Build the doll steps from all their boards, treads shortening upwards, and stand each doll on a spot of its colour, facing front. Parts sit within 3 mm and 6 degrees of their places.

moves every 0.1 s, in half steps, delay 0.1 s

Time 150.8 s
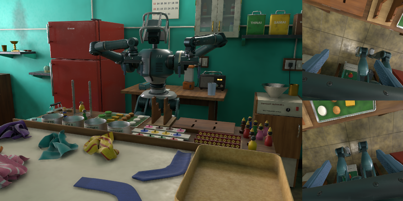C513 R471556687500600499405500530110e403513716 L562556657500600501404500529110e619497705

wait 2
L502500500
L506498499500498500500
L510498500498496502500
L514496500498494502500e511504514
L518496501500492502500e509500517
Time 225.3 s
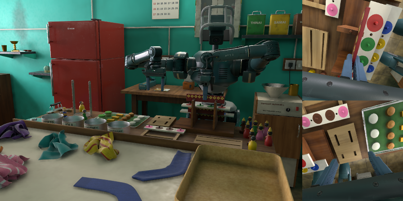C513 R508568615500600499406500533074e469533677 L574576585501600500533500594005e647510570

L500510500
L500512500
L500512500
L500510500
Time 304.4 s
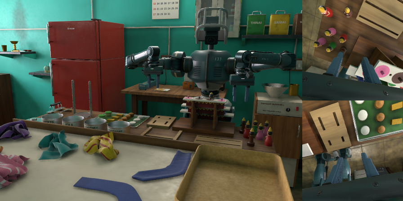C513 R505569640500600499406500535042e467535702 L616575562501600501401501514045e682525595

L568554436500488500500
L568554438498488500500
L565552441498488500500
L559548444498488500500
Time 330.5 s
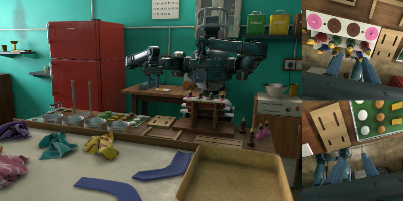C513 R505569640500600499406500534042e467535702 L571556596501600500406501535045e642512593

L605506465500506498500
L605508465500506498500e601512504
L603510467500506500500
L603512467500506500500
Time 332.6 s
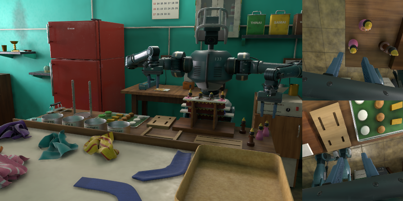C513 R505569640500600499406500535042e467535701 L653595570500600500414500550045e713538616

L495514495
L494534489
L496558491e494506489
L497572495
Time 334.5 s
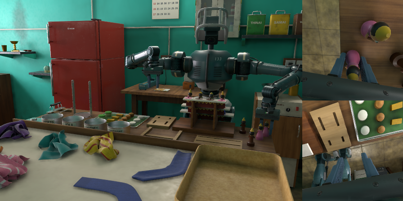C513 R505569640500600499406500535042e467535702 L652617569501600500414500550034e709542612

L498474500
L488456501
L476442503500498500500
L458430505500496500500
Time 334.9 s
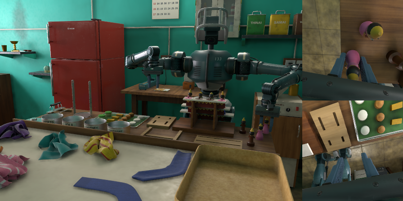C513 R505569640500600499406500535042e467535702 L651612569500600500414500550034e710541612

Re500502500 L444424506500494500500e471474472
L432424507500494500500
L426426506500494500500
L422426507500492500500
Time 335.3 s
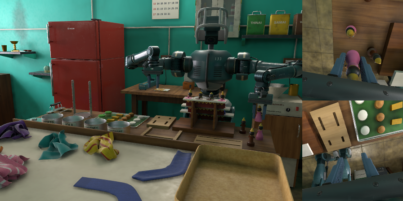C513 R505569640500600499406500535042e467535701 L639596570501600500412501547034e704536607

L422426507502492500500
L422428507502492500500
L422430507500492500500e436462469
L420430507498492500500
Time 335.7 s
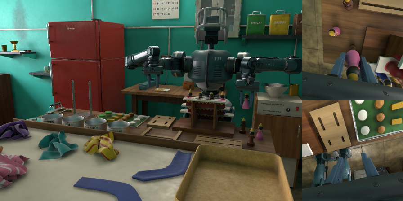C513 R505569640500600499406500535042e467535701 L622579571501600500409501541034e691530598

L418436508500492500500
L416458508500492502500
L420482507500494502500
L436500506500494500500
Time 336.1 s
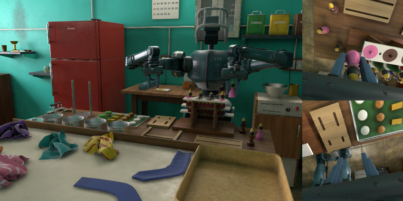C513 R505569640500600499406500535042e467536701 L603566573501600500407501536034e675523592

L458512503
L480510500
hold
hold
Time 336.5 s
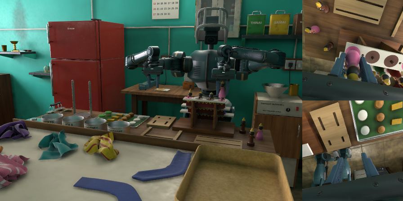C513 R505569640500600499406500534042e467536701 L593567573501600500406501533034e665523590

hold
hold
L500502500500500502500
L500504500
L502508500
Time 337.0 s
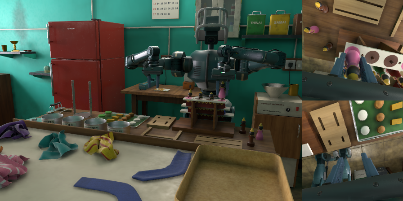C513 R505569640500600499406500535042e467536701 L593567573500600500406500533034e665523590

L500510500e504498501
L500510500
L500510500
L500512500
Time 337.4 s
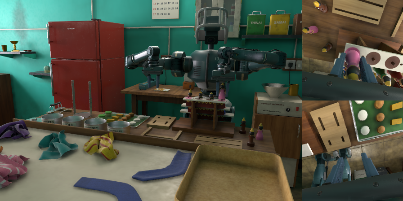C513 R505569640500600499406500535042e467535701 L593569573500600500406500533034e666523590

L500512500
L500510500
L500508498
hold
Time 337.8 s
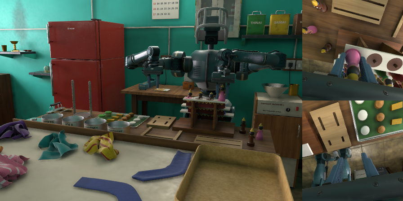C513 R505569640500600499406500535042e467535701 L593572573500600500406500533034e666524590

L500500500
hold
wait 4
L500500500500500500510
L500500498500500500508
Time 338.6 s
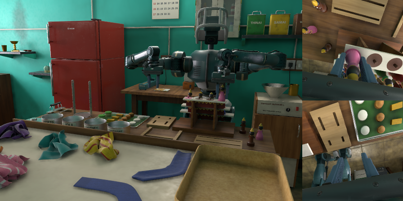C513 R505569640500600499406500535042e467535701 L593572573500600500406500533034e666524590

hold
hold
hold
hold
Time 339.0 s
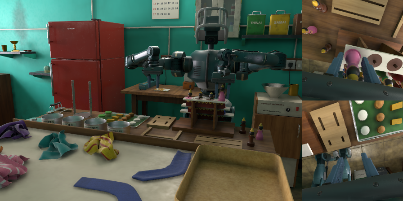C513 R505569640500600499406500535042e467535701 L593572573500600500406500533044e666524590

hold
hold
L500484500
L500466500
L500440500498500500503
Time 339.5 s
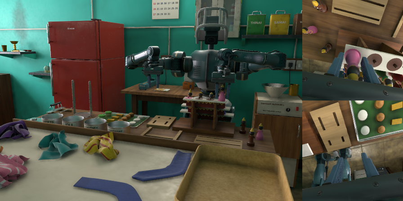C513 R505569640500600499406500535042e467535701 L593571573500600500406500533042e666524590

L502420500
L507412494500500500500
L513422487
L522454471
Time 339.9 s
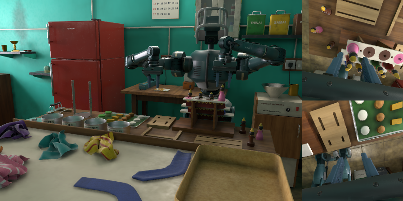C513 R505569640500600499406500535042e467535701 L594554573500600499406500533045e665517591

L531488456e515494505
L541528446
L545556443500502500500
L543576443
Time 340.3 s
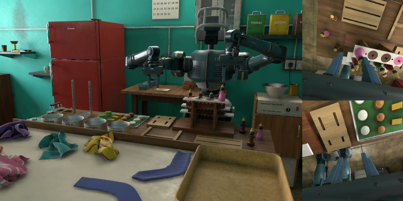C513 R505569640500600499406500534042e467535701 L600551564500600500406500533045e667516592

L540580448
L536584451
L536586451e516532499
L536586451
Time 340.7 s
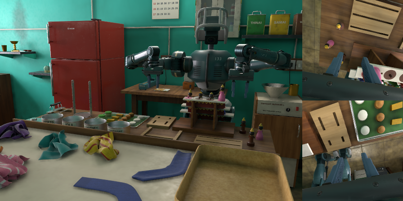C513 R505569640500600499406500534042e467535701 L609568552500600500406500534045e673526591

L536582451
L535580455
L530572461500502498500
L522554471
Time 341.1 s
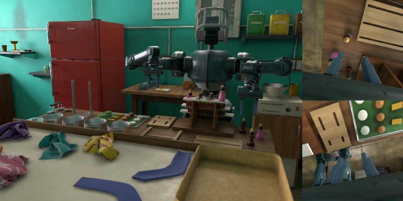C513 R505569640500600499406500535042e467536701 L618587542500600500406500534045e675533591

L514536479
L508518490
hold
hold
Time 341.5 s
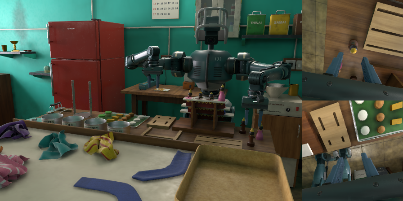C513 R505569640500600499406500535042e467536701 L621596537501600500406501535045e674537591

hold
L496514493
L495534489500502500500
L496558491500504500500
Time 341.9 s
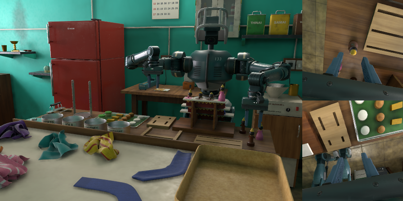C513 R505569640500600499406500535042e467536701 L621598536501600500406501535045e673538590

L497570495e487526497
L498570500e492526500
L500558500e497524503
L500542500e494518499
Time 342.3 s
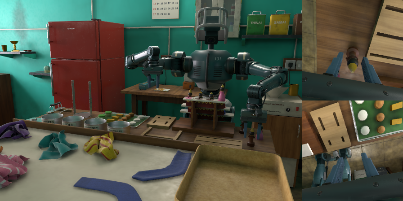C513 R505569640500600499406500534042e467535701 L621612536501600500407501536045e671544590

L500528500
L500514500
hold
hold
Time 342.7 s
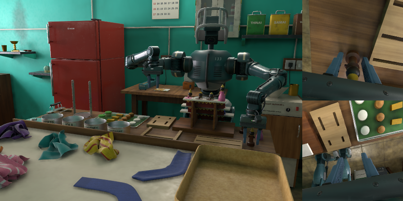C513 R505569640500600499406500535042e467535701 L621618535501600500407501536045e670547590

L500498500500500500460
L500500500500500500460
L500500500500500500460
L500500500500500500465
hold
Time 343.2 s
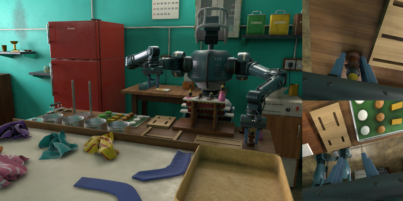C513 R505569640500600499406500535042e467535701 L621617535501600500407501536034e670547590

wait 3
L500488500
L498472500
L489454498
L474440495
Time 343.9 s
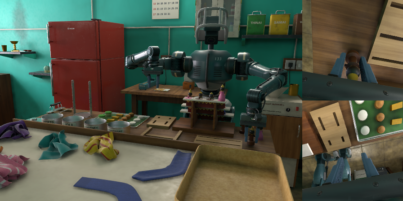C513 R505569640500600499406500534042e467535701 L620615535501600500407501536034e670545590

L447436493500498500500
L425436492500496500500
L411438495500494500500
L410440499500494500500e416470498
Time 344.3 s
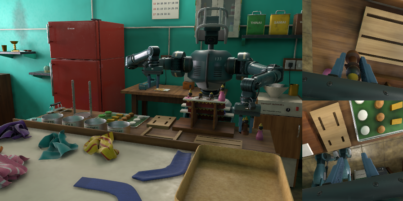C513 R505569640500600499406500535042e467535701 L610601534500600500406500535034e661540588

L408442512500492500500e418470502
L411442526500492500500e432472507
L421442542500492500500e450468507
L431442558500492500500
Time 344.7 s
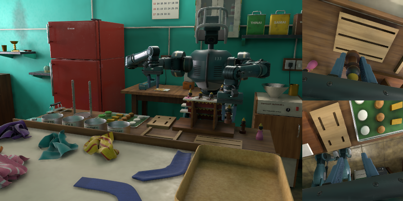C513 R505569640500600499406500534042e467535701 L590588536501600500404501530034e644534588

L449442575500492500500
L466440587500492500500
L485442591500492502500
L498446595502492502500e535468500
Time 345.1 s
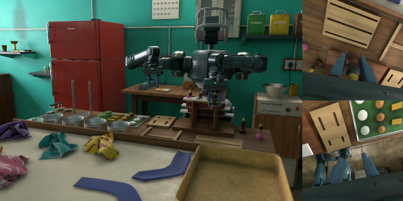C513 R505569640500600499406500535042e467535701 L578575552501600499403501523034e642527589

L507460595502494500500e537472502
L514478589502494500500e535486500
L513498569e529496500
L511512543502498500500
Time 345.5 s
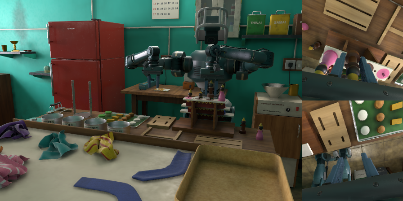C513 R505569640500600499406500534042e467535701 L578566572500600499402501518034e650522589

L507510521
L504504507
hold
hold
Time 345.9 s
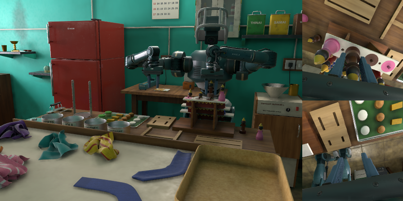C513 R505569640500600499406500535042e467535701 L580568578501600500402501517034e653522589

hold
L500502500
L500504500498502500500
L500508500
L500510500
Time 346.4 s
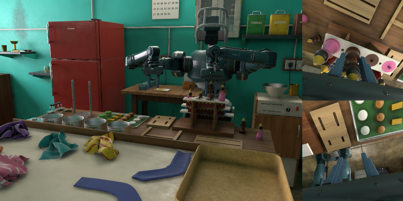C513 R505569640500600499406500535042e467535701 L580568578500600499402501518034e653522589

L500512500
L500512500
L500512500
L500510500
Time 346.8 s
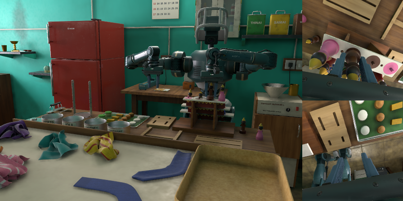C513 R505569640500600499406500534042e467535701 L580571578500600499402501518034e654524589

L500508500
L500506500
hold
L500500500
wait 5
L500500500500500500510
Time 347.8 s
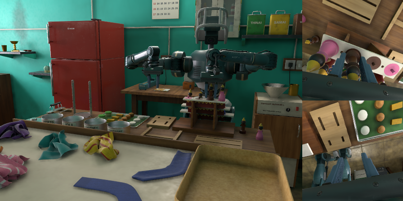C513 R505569640500600499406500535042e467535701 L580572578500600499402501518034e654524589

L500500500500500500508
hold
hold
hold
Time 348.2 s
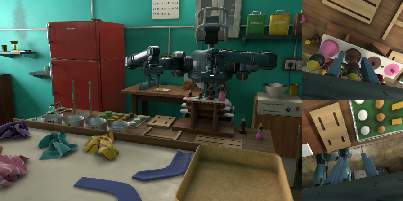C513 R505569640500600499406500535042e467535701 L580572578500600499402501518042e654524589

hold
L500484500
L500464500500500500503
L500438500
L504418501
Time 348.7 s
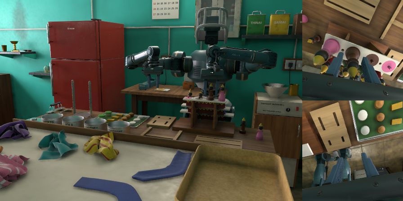C513 R505569640500600499406500535042e467535701 L580567578501600499402501518045e653523589

L513410501
L527418502e516450515
L551448501500498500500e547454516
L574480502500496500500e572480513
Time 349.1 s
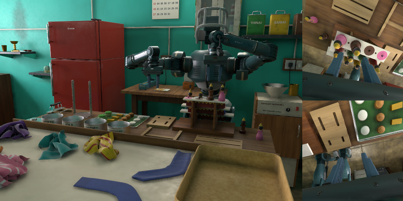C513 R505569640500600499406500534042e467535701 L584548578500600499402500518045e654514592

L589512503502496500500e586510508
L593536502502496500500e592528508
L584560502500496500500e587536512
L568578501500496498500
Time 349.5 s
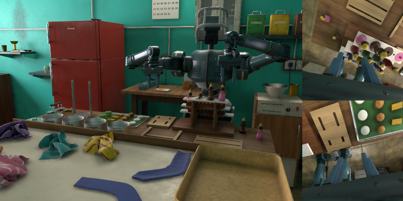C513 R505569640500600499406500534042e467535701 L603553579500600500401500515045e672514594

L554588502
L548596502502498500500
L545598500
L543596501500498500500
